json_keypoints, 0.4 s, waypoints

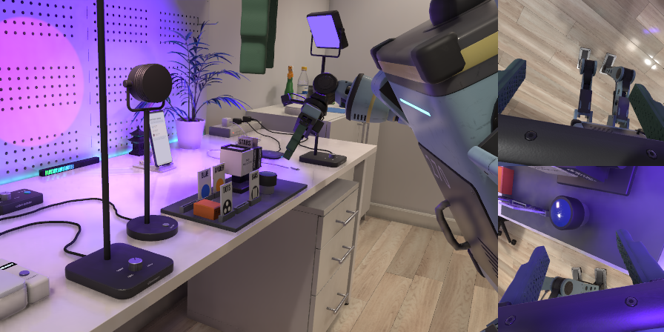R 346 -558 112, 42 48 -77, 10 -87 -49, 72. L 377 221 369, 0 0 -100, 0 -100 0, 110. Base. Camera 341 666 380, 9 -96 -25, -99 -10 5
{"right": {"points": [296.2, -616.4, 204.2, 341.7, -518.7, 134.3, 350.5, -598.2, 89.2]}, "left": {"points": [377.2, 220.9, 489.1, 377.2, 155.9, 369.1, 377.2, 285.9, 369.1]}, "base": [0.0, 0.0, 0.000]}

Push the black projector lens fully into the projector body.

{"right": {"points": [288.6, -583.0, 195.8, 329.5, -492.2, 114.7, 376.7, -570.1, 103.3]}, "left": {"points": [377.4, 221.0, 488.7, 377.4, 155.9, 368.7, 377.4, 285.9, 368.7]}, "base": [-0.1, -0.2, 0.000]}
